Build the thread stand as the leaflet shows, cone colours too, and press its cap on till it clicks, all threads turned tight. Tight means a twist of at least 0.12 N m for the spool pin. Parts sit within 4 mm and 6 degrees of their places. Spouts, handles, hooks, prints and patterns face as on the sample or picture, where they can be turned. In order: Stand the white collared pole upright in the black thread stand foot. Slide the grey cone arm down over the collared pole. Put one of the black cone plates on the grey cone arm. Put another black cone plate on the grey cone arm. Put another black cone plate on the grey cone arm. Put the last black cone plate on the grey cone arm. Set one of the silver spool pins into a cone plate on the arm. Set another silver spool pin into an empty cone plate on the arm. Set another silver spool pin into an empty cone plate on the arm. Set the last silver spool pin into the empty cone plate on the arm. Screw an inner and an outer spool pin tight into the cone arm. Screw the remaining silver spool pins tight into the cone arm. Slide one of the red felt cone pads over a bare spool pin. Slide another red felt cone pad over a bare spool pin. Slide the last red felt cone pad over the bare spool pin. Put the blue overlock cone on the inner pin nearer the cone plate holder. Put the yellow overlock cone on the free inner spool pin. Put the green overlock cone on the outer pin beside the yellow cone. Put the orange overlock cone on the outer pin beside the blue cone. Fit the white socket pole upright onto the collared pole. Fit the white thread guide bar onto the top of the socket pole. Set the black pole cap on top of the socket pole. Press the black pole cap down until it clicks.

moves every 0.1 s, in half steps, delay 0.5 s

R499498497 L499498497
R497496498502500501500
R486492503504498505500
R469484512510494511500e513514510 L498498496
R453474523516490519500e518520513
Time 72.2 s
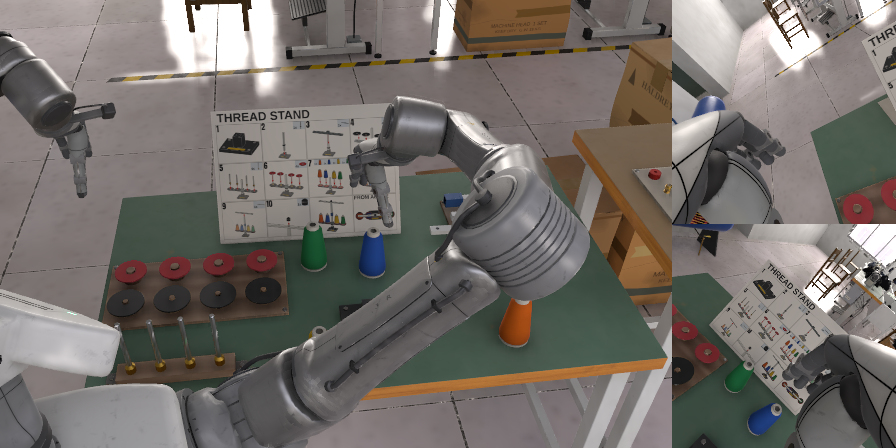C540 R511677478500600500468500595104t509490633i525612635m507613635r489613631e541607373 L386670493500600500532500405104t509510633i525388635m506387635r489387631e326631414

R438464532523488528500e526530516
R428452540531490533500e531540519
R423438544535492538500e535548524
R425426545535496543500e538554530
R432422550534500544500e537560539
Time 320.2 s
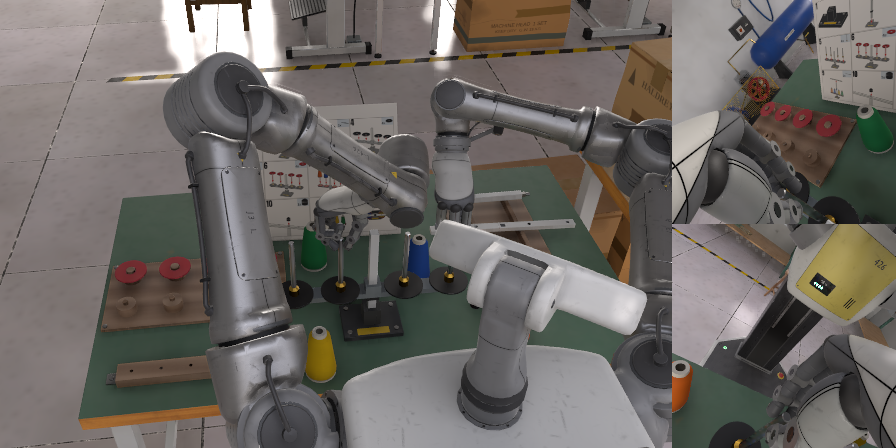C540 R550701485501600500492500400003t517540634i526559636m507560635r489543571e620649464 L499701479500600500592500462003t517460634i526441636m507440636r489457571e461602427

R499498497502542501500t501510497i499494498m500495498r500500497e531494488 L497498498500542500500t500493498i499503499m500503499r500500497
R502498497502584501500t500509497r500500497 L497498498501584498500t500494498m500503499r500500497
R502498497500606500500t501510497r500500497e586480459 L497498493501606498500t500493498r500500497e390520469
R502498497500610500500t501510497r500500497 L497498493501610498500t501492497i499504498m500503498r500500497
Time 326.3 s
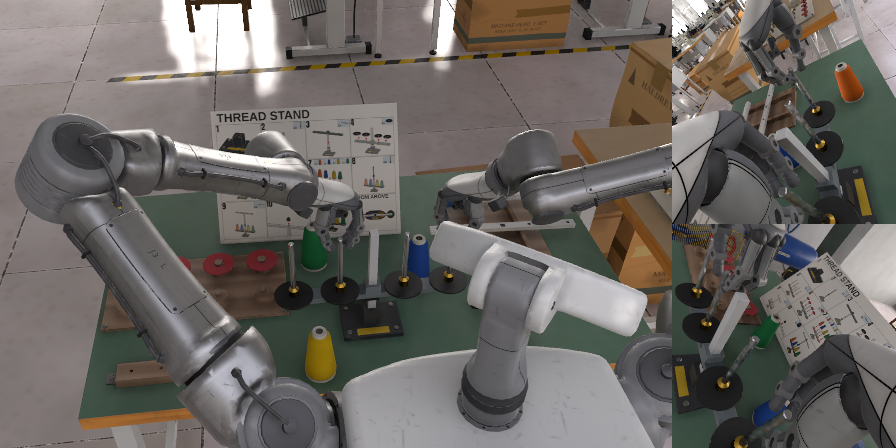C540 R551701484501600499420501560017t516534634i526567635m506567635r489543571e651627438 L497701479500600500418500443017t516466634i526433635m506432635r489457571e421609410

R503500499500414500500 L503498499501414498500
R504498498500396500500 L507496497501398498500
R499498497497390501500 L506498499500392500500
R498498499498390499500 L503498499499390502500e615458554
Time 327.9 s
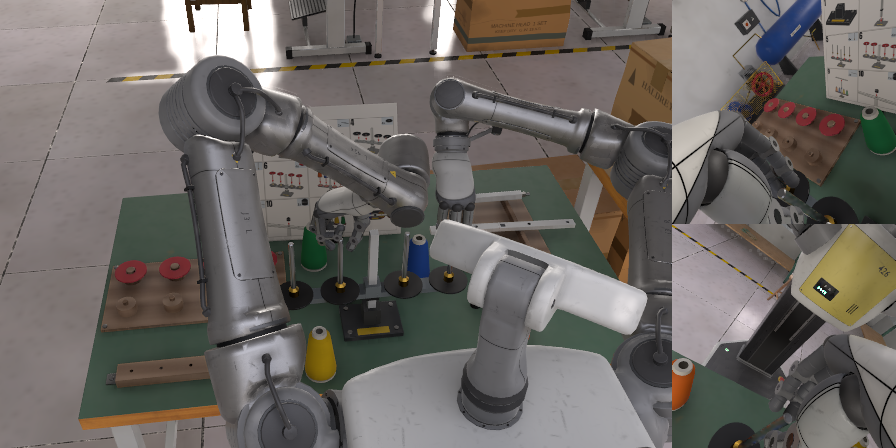C540 R551701485499600499497499400017t516534634i526567635m506567635r489543571e619650464 L499701478500600501594500467017t516466634i526433635m506432635r489457571e459604429

R499498497501506498500t501503500i500495500m500495500 L499498497500506500500t501496500i500505500m500505500
R499498497500508500500t500503501i500494500m500495500 L499498497500508500500i500506500m500506500
R499498497500508500500t501503501i500494500m500497500 L499498497501508498500t501496501i500506500m500501500
R499500497500506500500t500502499i499499499m500498499 L499500497501506498500t500498499i499501499m500502498
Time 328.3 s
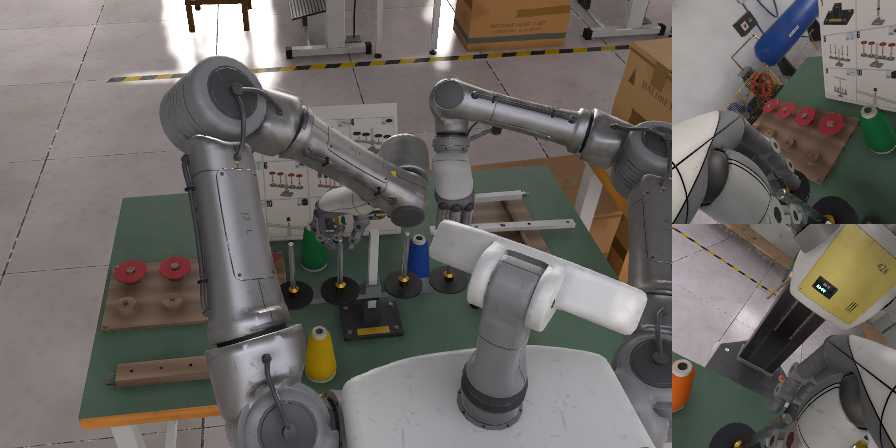C540 R551701485500600500495500400010t516537634i526563636m506563636r489543571e619650464 L499701479500600499593500464009t516463634i526437636m506437636r489457571e459604429

R499500497500506500500t500506497i499499498m500497498r500501497 L498500499500506500500t501494497i499502498m500503497r500500498
R501498498500508500500t501507496i499499498r500500497 L498498499500508500500t501493497m500504498r500500497
R501498498500522500500t500507497r500500497 L499498497500522500500t501492498i499503499m500504499r500500497
R502498497502560501500t500506498i499497499m500496498r500500497e547490482 L498496496500560500500t500493498i499504499m500504499r500500497
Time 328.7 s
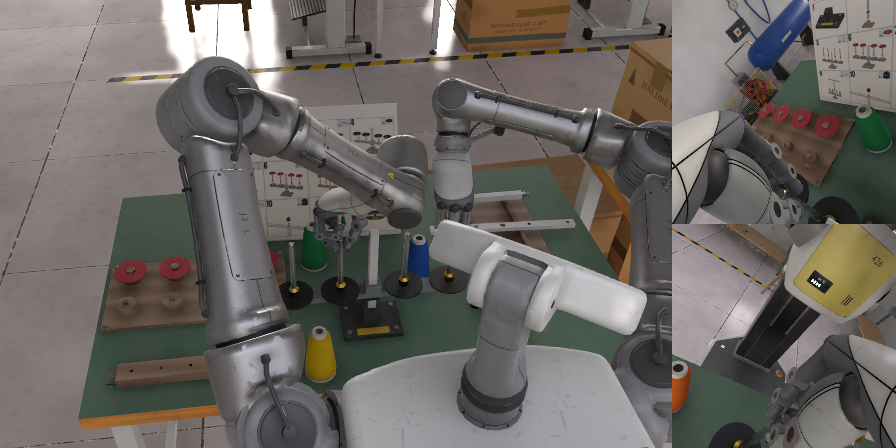C540 R551701485501600500489500401002t517539635i526557636m507559636r489543571e620650464 L499701479500600499591500459002t517460635i526443636m507441636r489457571e458604428

R502498497502594501500t500507498r500500497 L498496496501594498500t500493498r500500497e411514473
R500496496502608501500t500508498i499496499m500494497r500500497 L497498493501608498500t501492497m500504498r500500497
R500496496502612501500t500509498r500501497e586472448 L497498493499612497500t501490497i499505498m500505498r500499497
R502496497502612501500t500509497m499492496r500501497 L495498497499610497500t501490496r500499497e385546455
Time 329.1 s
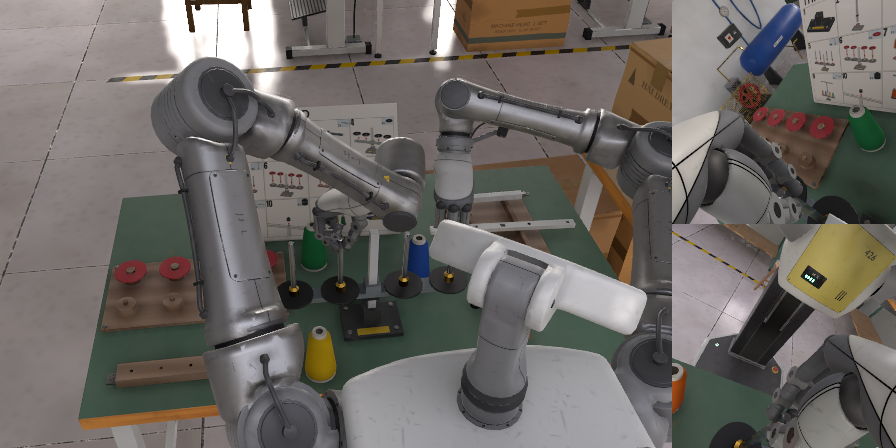C540 R551702485501600500480500402001t517541633i525557635m507559636r489543568e622650463 L499701479500600499587500451000t517459634i526443635m507442635r489457568e455604428

R502498497501610503500t500509497i500499499r500501497 L495498497501608498500t501490497i498505498r500499497
R502498497502600504500t500509497i500499500e548448445 L495498497501600498500t501490497e425534458
R500498496503592502500t499508497r500501498e524434449 L496498500499594497500t501491497r500499498
R499498494502578501500t500507498i499497499m500493497 L497500501499580497500
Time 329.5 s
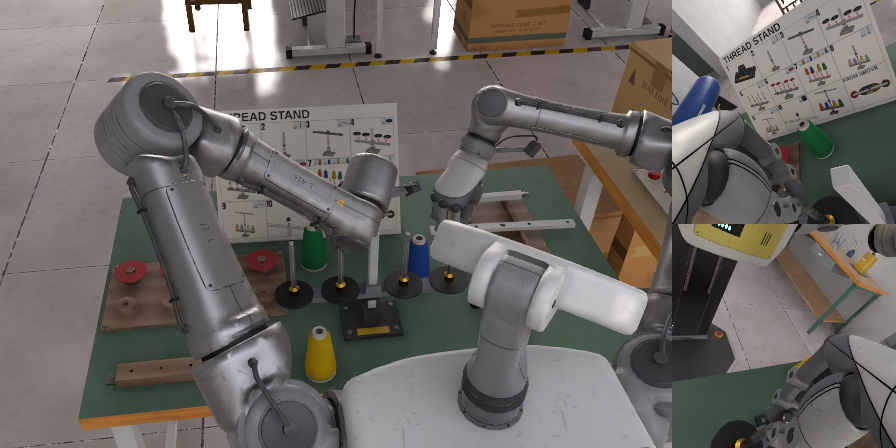C540 R551702485502600501419502442000t517541634i525555634m507559636r489544564e640644454 L498701478499600499531499405000t517458634i526443635m507442635r489456565e434609421

R499496494501564503500t500507498r499502499 L497500501499564497500e513472487
R500498496501556503500t500507498 L497498501499554497500
R500500496502552501500t500507498r500501500e497484493 L499496502501550498500e514490504
R500500496503556499500t500507498 L501498503503556499500e475550522
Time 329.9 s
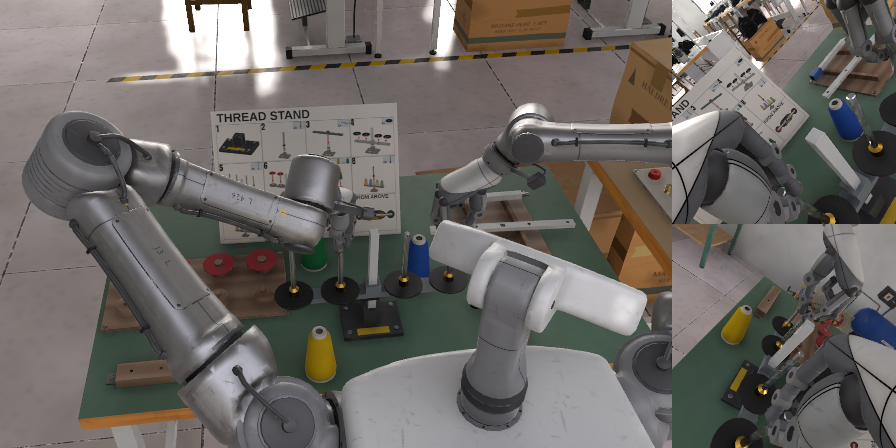C540 R551702485502600500401502513000t517544633i525554634m506560636r489545561e650632442 L498701478498600499457498410000t517457634i526442635m507443635r489455561e418614411

R498498496503566499500t500507498m500491497 L498500499500566500500
R495498497502572501500t500507498m500491496 L497500498498572499500
R497498498501582503500t500507498e459492529 L499498497498584499500
R498498496501596503500t500507497i500499500 L501498498500598500500
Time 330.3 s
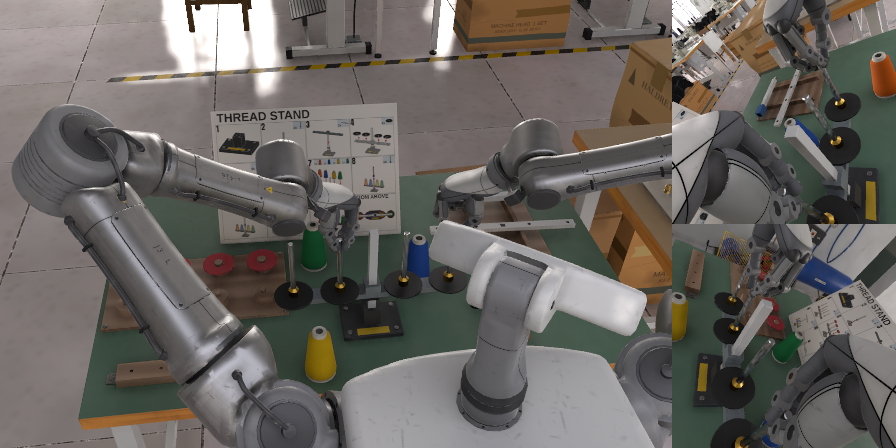C540 R551702484501600500416501554000t518544633i525553634m507560636r489547560e651627438 L497701479500600499423499436000t517457634i526441636m507443635r489454561e420610409

R497498498500608500500t500508497e404468544 L501498498500610500500t500491497i498508497m500503498r500499499e539572578
R497498498501612498500 L501498498497612501500
R498496499501610498500e376460536 L501498498497612501500e575548580
R499496497499610497500t500508497i500502501m499490496 L502498501499612502500
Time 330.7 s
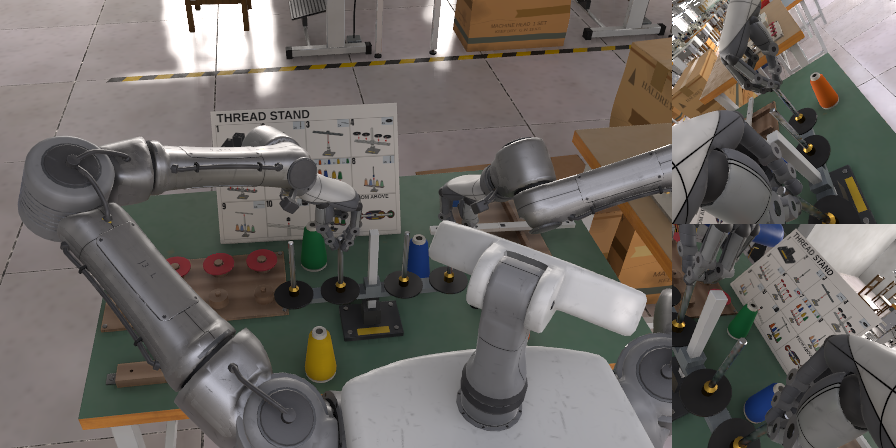C540 R551702484500600500455500590000t518544633i525552633m507561637r489547560e647626441 L497701479500600500401500484000t517457633i526441636m507445634r489454561e413628417

R499496494499586497500 L503496499499588502500e571522553
R499496494499544497500 L501496498498544503500
Lt500495498i498508497m500499500
R502498497t500504499i500503501m500491496 Lt500497499i498507498m500499501r500500501
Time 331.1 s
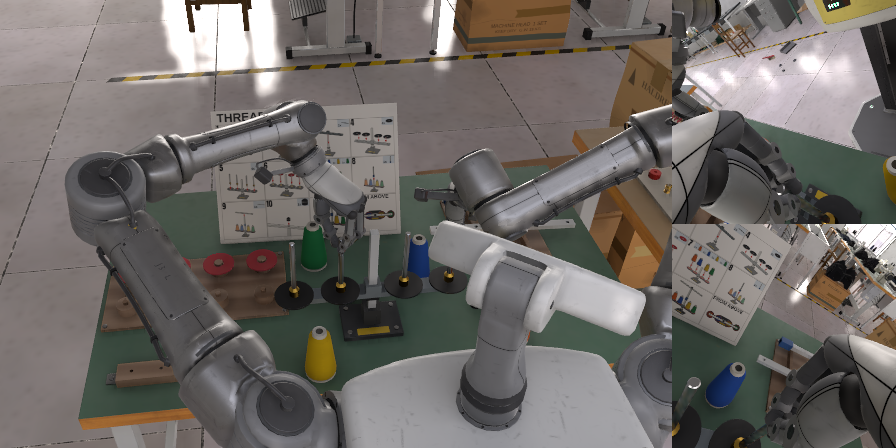C540 R550702485499600501534499594000t518544633i525551633m507561637r489547560e625619449 L497701479501600500421501561000t518455633i526440636m507447633r489453560e423641433

Rt500505498i500502501 Lt500496499i498508498
R501498498499508502500t500508497i500501500m499490495 L499496497502508501500t500494498i498509497m500501500
R503498499499522502500t501509497 L499496497503522499500t500493498
R503496499501532503500t500507498m499491496 L499496497503532499500t500495498
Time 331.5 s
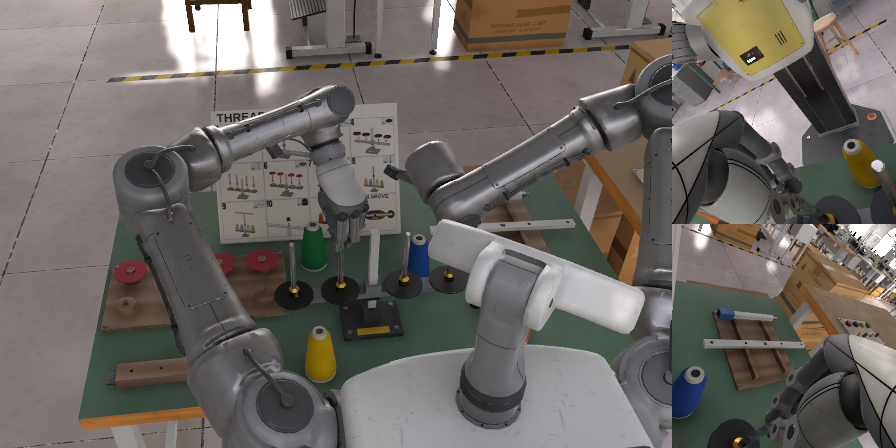C540 R550701484501600500568499574000t518544633i524551633m507561637r489547560e613616452 L498701479500600499451501587000t518454633i526440636m506447633r489453560e432643440

R501496498500534500500t500506498 L498496499502534501500t500497499i498506498m501500500
R502498497500526500500t500507498i500501501 L499496497501526503500t500497499
R502498497t501509497 Lt500496499i498506498m500501499
Rt501511496 L499496497500504500500t500495499
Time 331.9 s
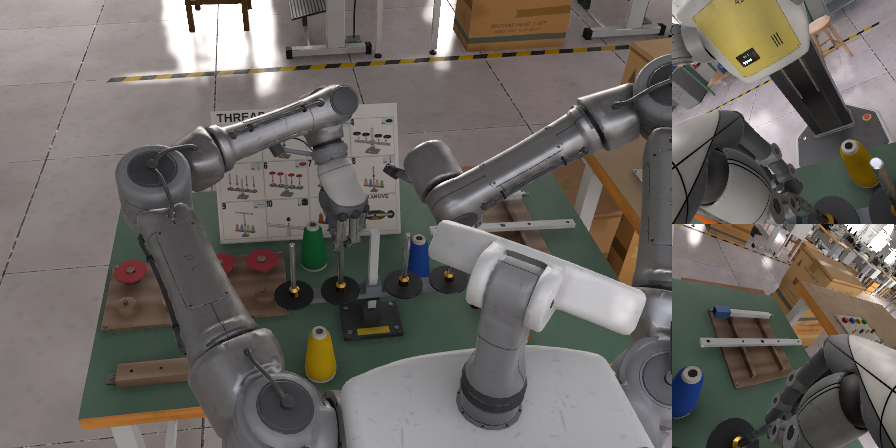C540 R550701484500600500573500568000t517543633i524552633m506560637r489547560e611616452 L498701479500600500457500590000t518454633i526442636m506447634r489453561e433644441

Rt501511496i500501500 Lt500494498i498507498m500502499
Rt501511496m500492496 L499498497t500494498
Rt500505498m500496498 L499498497500498500500t500496498i498505498m500500499
R501498498500496500500t500500501i500499500m499500500 L499498497500494500500t499504500i499498499m500493501r500502504
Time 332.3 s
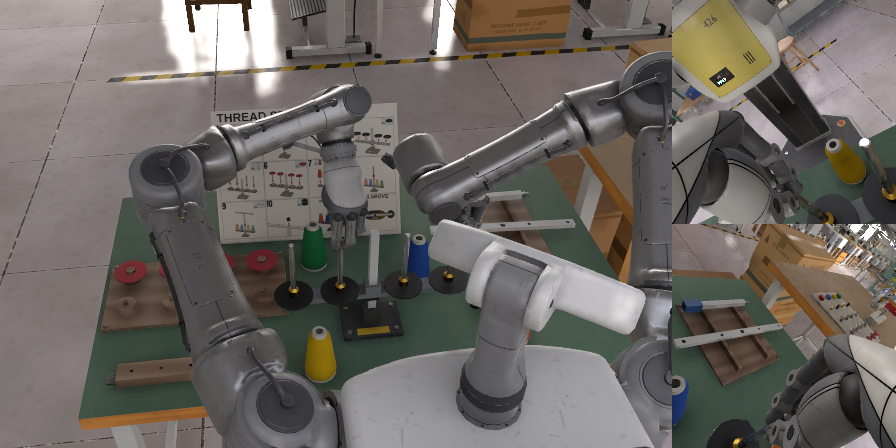C540 R550701484500600500584500554000t517542634i524551633m506560637r489547560e608616453 L498701480499600500474499597000t518453633i526442636m507447634r489453561e437645443

R501498498500494500500t500499500i499500500m500501500 Lt498513501i501489500m501486501r500503508
Ri500501500m500501500 Lt497515502i501489500m501484502r500500507
R502492497500500500500t500500499m500501500 L500490496i500491500m501486502r500501506e504494500
R502478497500502500500t500500499i500502500 L500478496500502500500i499494500m501489502r500501504e507488500
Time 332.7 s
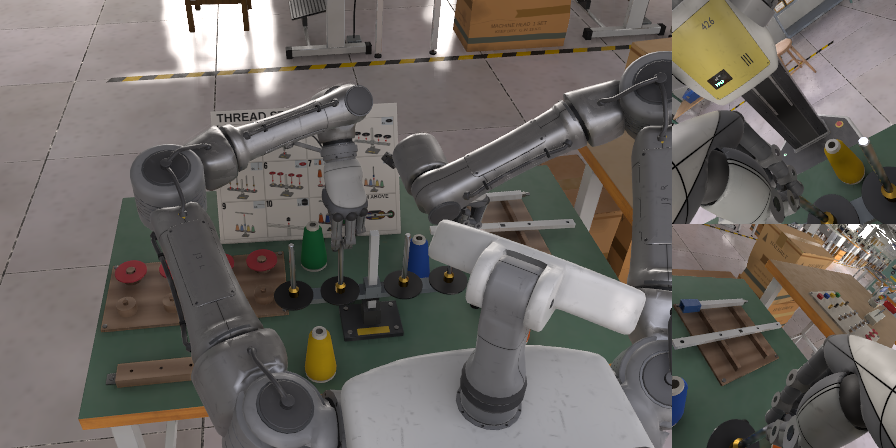C540 R550701484500600500584500554000t517542634i524552634m507560637r489547560e608616453 L498701480500600500475500597000t518452633i526443636m506447634r489453561e437645443

R499466497500504500500t499496499i500506500m500505499 L499466497i498498499m500496500e511486502
R499462497t499491500i501513501m500508499r500498505 L501462498500502500500t500501500i499500500m500501500e512484500
R501464498500502500500t498491501i501514502 L501462498500502500500i499502500
R501468498t499495500m501504499r500499506e497484489 L502468497i500501500m500502500
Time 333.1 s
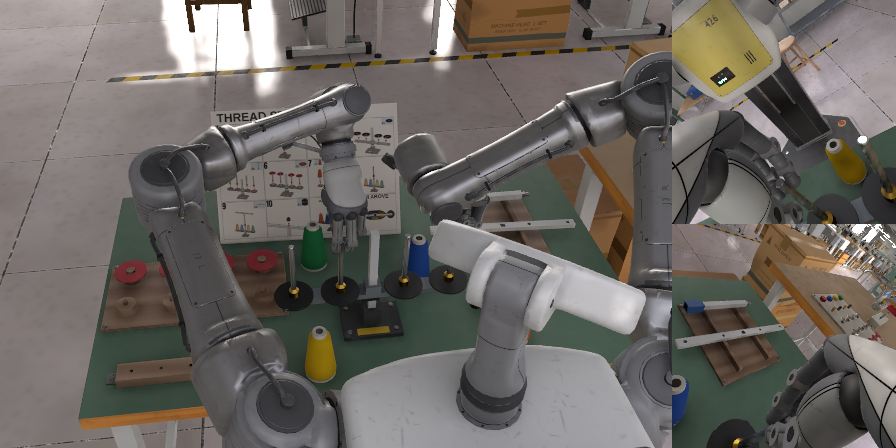C540 R550701484500600500583500556002t517539634i524553634m506562637r489547560e608616452 L498701480500600500473500596019t516466634i527431636m507431635r489455569e436644443

R499476497t500499500r500499506 L501478498m500501500
R499488497t500501500i500502500r500499505 L499490497
Rr500499504
hold
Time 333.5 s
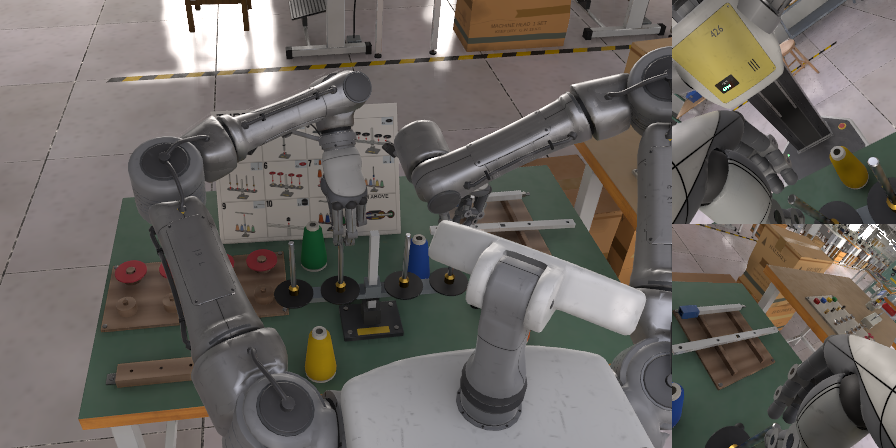C540 R550694484500600500584500554018t516532634i525565635m506569636r489545564e609612450 L497693479500600500474500597023t515468634i526429636m507429635r489457571e438640442

hold
hold
hold
L501498498
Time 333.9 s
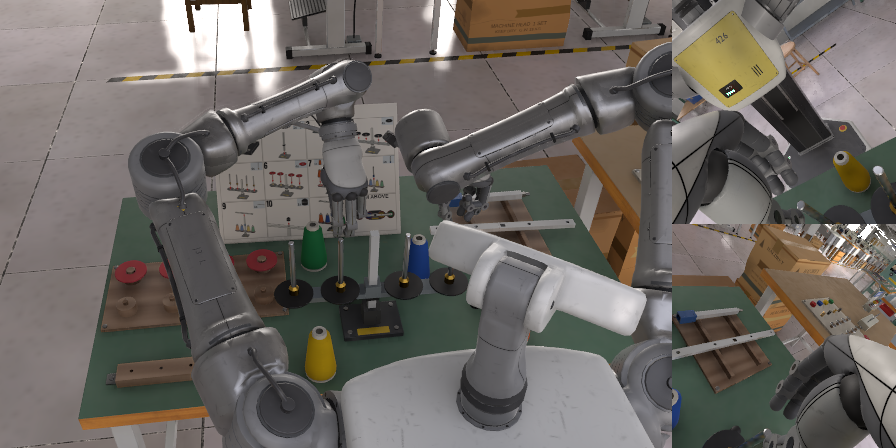C540 R550691484500600500584500554022t515531634i525569635m507570635r489544570e609610448 L498690479500600500474500597022t515468634i526430635m507430635r489457571e438639442

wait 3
Lt499505501i500494502m499504497
Lt497517502i498480503m498517484
Lt495531501i495468501m499524464
Lt494535498i492467497m501518458
Lt496525496i494478496m501506467
Li495490497
Li498497499m500500494
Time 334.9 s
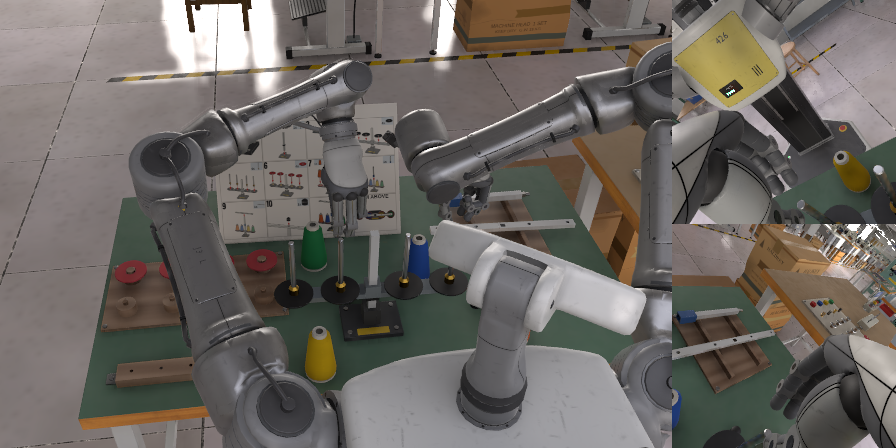C540 R550691484500600500584500554022t515531634i525569635m507570635r489544571e609610448 L498690479500600500474500597025t515471635i526426637m506433633r489457571e438639442

Lm500499496
hold
hold
Rt500498501i501503501m500499500 Lm500500499
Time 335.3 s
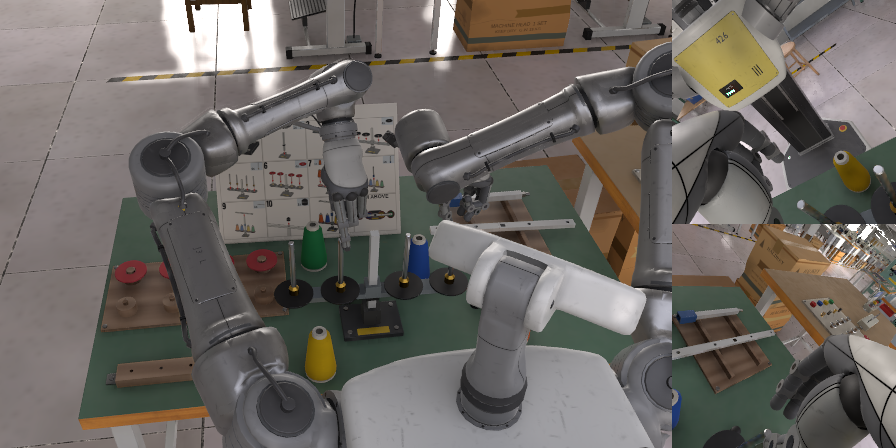C540 R550691484500600500584500554022t515531634i525569635m507570635r489544571e609610448 L498690479500600500474500597070t509508634i518389635m506454586r489457571e438639442

Rt498489502i499514503m499491493
Rt496475502i497529502m498480474
Rt495466499i494534499m499478459
Rt495470497i494527496m500488457
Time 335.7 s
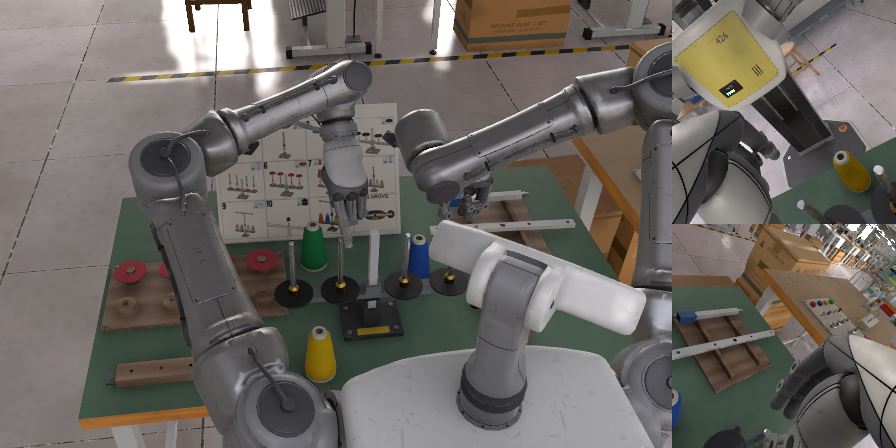C540 R550691484500600500584500554022t515531634i525570635m507570635r489544571e609610448 L498690479500600500474500597073t509510633i516388634m506453581r489457571e438639442

Rm501498474
Ri496505498m501499491
Rm501501496
Rt500501500i498501499 Lt500499501
R502486501499494502500t501505501i500496501 L495490497502496501500t501493501i500503501
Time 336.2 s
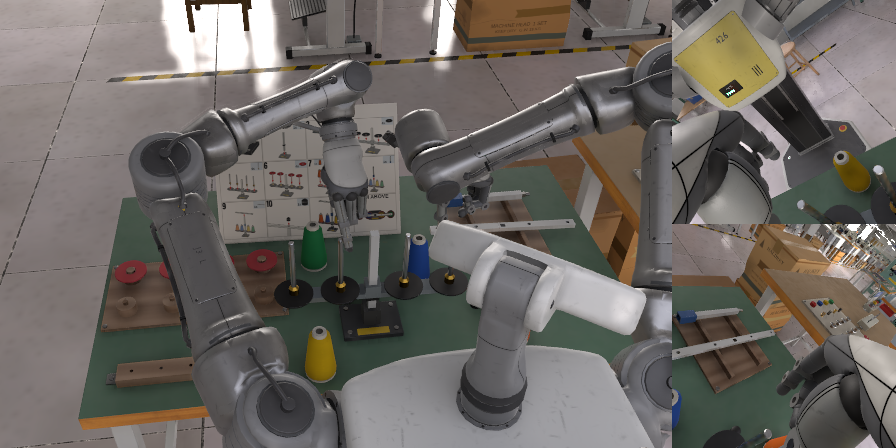C540 R550691484500600500584500554057t510502636i521604637m505547600r489544571e609610448 L498690479500600500474500597073t509510633i516388634m506453580r489457571e438639442

R502470504497486505500t501509501i500493501 L486480496501488503500t502490501i500507501
R504462505496474510500t502510500i500493499 L477484495499476506500t502488500i500510501
R506470509492460514500t502510500i500496499 L467498496496464510500t502489500i500510500
R506480513489452514500t502509500i500497498 L462512497496456510500t502490500i500510500
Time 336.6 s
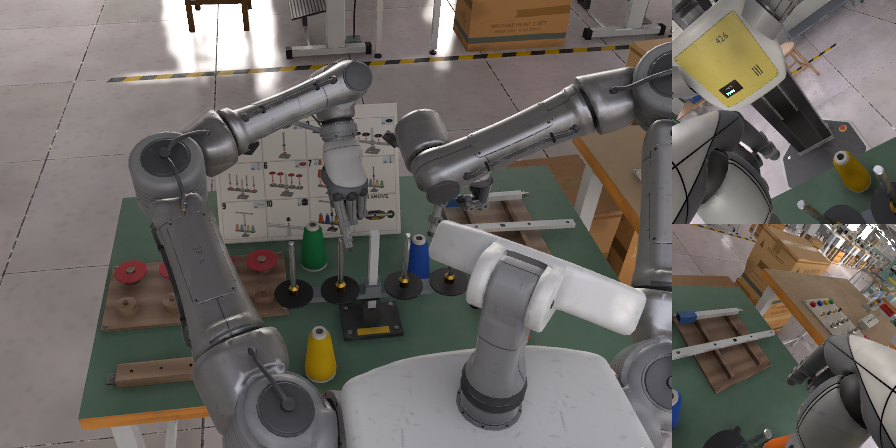C540 R550691484500600500584500554072t509490633i516611635m507547581r489544571e609610448 L498690479500600500474500597073t509510633i516388634m506453580r489457571e438639442

R505488515489450514500t502510500i500496499 L458520500495452511500t502490500i500510500e464500478
R502494513489448514500t502510500i500493500 L460524501494452510500t502489500i500510500e468500480
R500496512489448514500t502510500i500490500 L464526501494454510500t502489500i500510500e471506482
R498498511490448513500t502510500i500489500 L468528502492454509500t502490500i500511500e475510487
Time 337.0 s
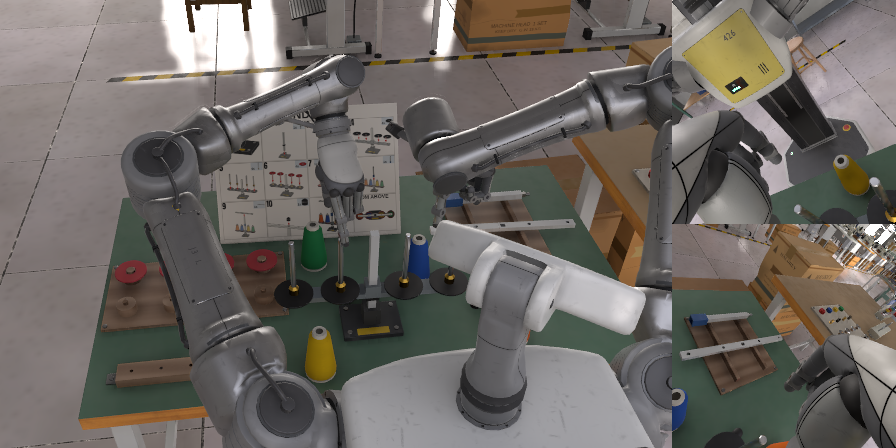C540 R550685485495600497575506566056t510501634i516599637m507547580r489544571e618610446 L494688479496600499462499593056t511498634i516397636m506453580r489457571e434637439

R496502510489448510500t502509500i500489500 L473528502490452508500t501492500i500511500e477510488
R494504510489448510500t501508500i500490500 L479526504489454507500t501493501i500511500e482510491
R489504510492448509500t501507500i500490500 L486524508490454505500i500505500e485512493
R489506507494448510500i500495500 L494522510488454504500t500499500i500504500e490512496
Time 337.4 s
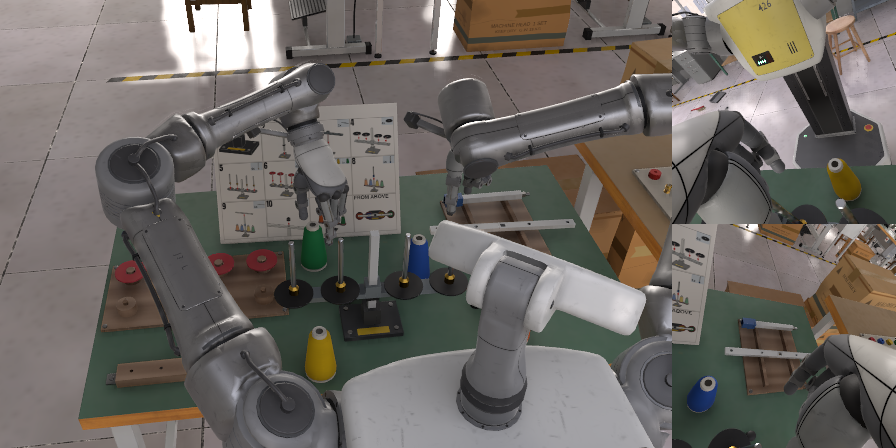C540 R550683488489598484544519588041t512513634i516593636m507547580r489544571e631616445 L485693479490599493432499574037t513485634i516410636m506453580r489457571e426637434

R485508505494446510500t500501500i500496500 L500520512486454503500e494514501
R483510504495448509500 L509520512485454502500t500495499i500506499m500500499r500500499e493522503
R482512503496446510500t500504499i500493499m500500499r500500499 L515518514484454499500t500498500i499501500m500499500r500499500e491530504
R480514502497446512500t500501500i499499500m499500500r500499500 L519516514485454498500t500497499i500504499r500500499e486536501
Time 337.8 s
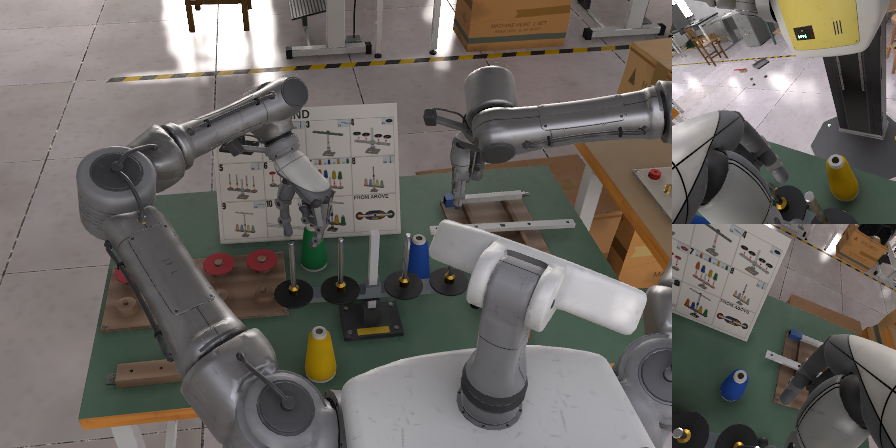C540 R549683490490596472505528596023t514524634i517579636m507547580r489544571e637622445 L479699480488597480411498546020t514475634i517423636m506453580r489457571e421639431

R481516500499448513500t500502500i500498500 L522516514485454498500t500501500i500499500m500500501r500500501e486536501
R481518500499448513500t500499500i500502500m500500501 L521514511486454496500i500499500e482536496
R484520499498448515500 L517514511486454496500e477536491
R486524501497448517500t500499500 L513514510487454494500e478524486
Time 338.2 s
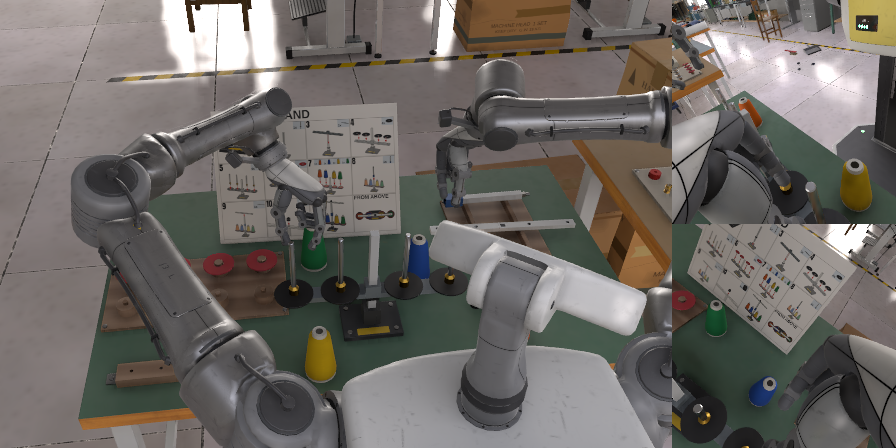C540 R546686492497594466466531589018t515526634i517574636m507547580r489544571e638628448 L480704483495594466401499513015t515472634i517427635m506453580r489457571e419643430

R487526499495448516500 L513516506488454493500e475516480
R493528500495448516500 L511520502488454493500e470524477
R494528501492448516500 L510522499490454494500
R499532502491450515500 L512530491493460493500
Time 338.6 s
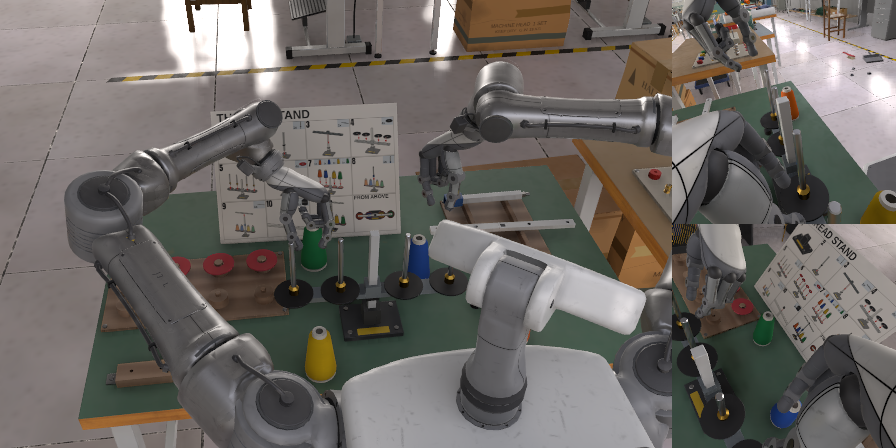C540 R542690492502593464431528567015t515528634i517572635m507547580r489543571e637636452 L485707485510589456402501478016t515472634i517427635m507453580r489457572e414650429

R503536502491448515500 L519538484494466494500
R508538503490448513500 L523538479496478495500
R511540502488448512500 L522534476499490497500
R513542498486448510500e442548525 L516522482
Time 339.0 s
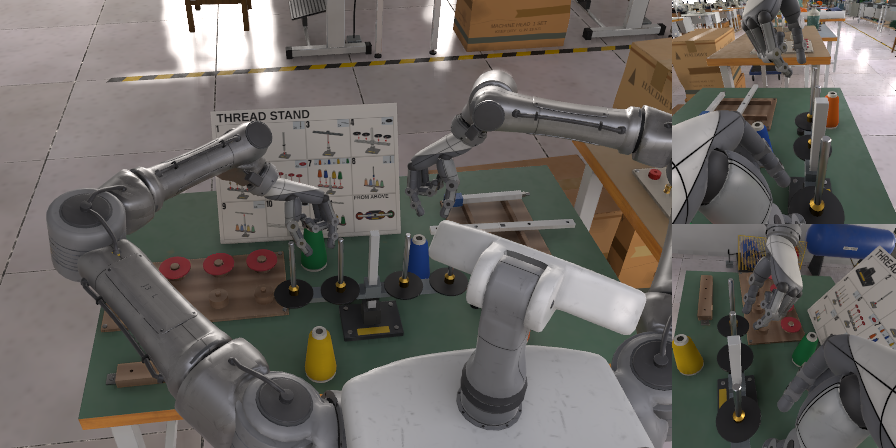C540 R540695493506592462408520535016t515527634i517573635m507547580r489543571e634647458 L489711487530584454416501446016t515472634i517426635m507453580r489457572e408653423

R517546496488450509500 L508508491
R520550491489456507500 L503500495
R523554486490464505500
R522548480493476503500
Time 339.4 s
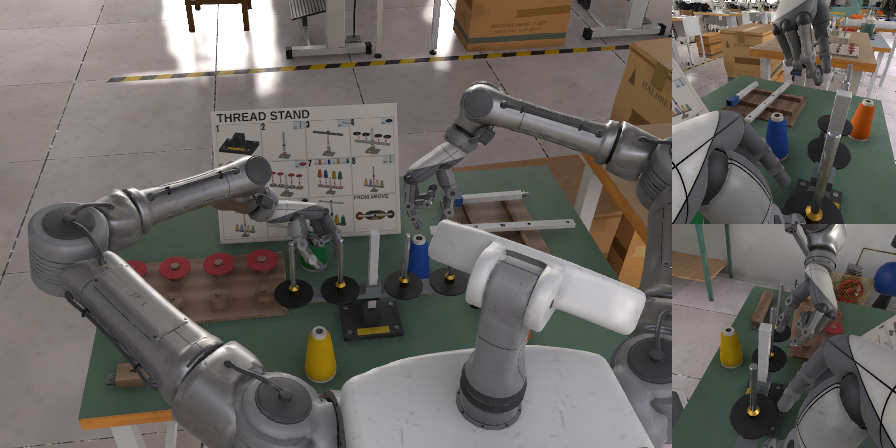C540 R541703493512590458401511496016t515527634i517573635m507547580r489543571e626660463 L493719484542580458429501430016t515472634i517426635m507453580r489457572e405654420

R516538477
R510524480
R506510490501500498500 L501498498
hold
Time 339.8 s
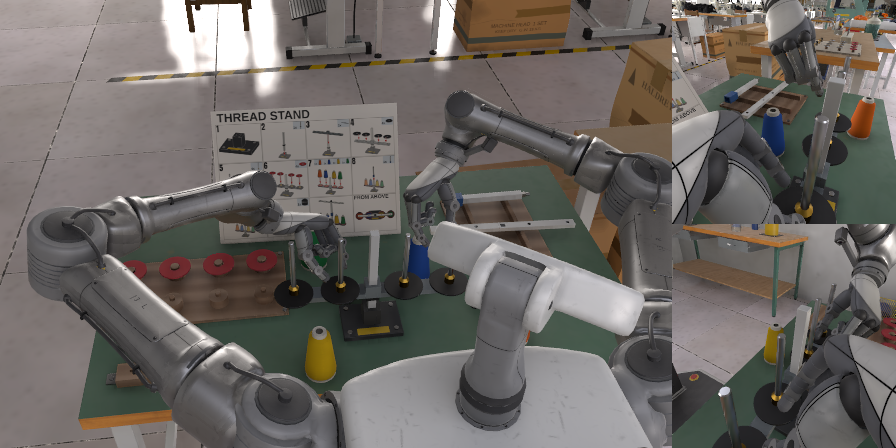C540 R544714492520587455408502462016t515527634i517573635m507547580r489543571e618670466 L494721483543580459429502429016t515472634i517426635m507453580r489457572e405654420

hold
hold
R501500494 L502500497
R507508485498500499500t500501500r500501500 L510508492t500498500i500502500r500500499
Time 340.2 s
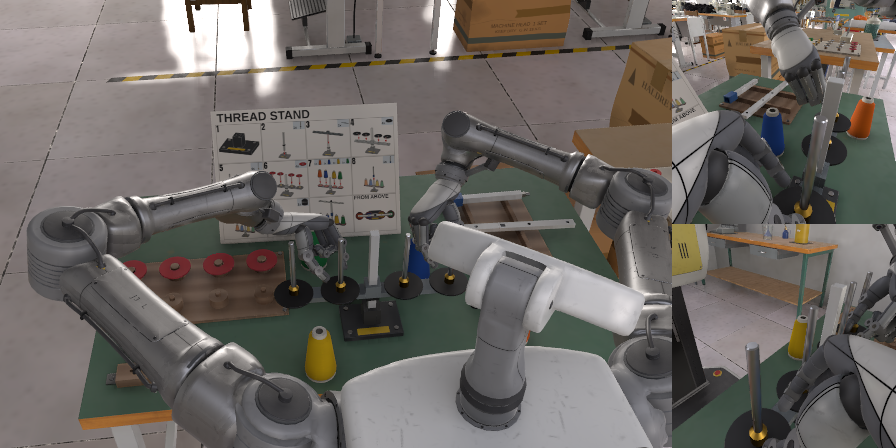C540 R548721489523587455411500455016t515527634i517573635m507547580r489543571e620673466 L495721483543580459429502429016t515472634i517426635m507453580r489457572e405654420

R511518479497502501500t500505499i500495499m500500498r500501499e515508495 L515518488497502501500t500494499i500506499m500500498r500500498
R511520479t500501500i499500500m499500500r500501500 L515520488t500499500i500501500m500499500r500500499
R509516482497502501500t500501500i500499500 L511516490499502502500r500500501
R506510487t500504499i501496499m500500499r500500499 L507508493500502500500m500500501r500500501
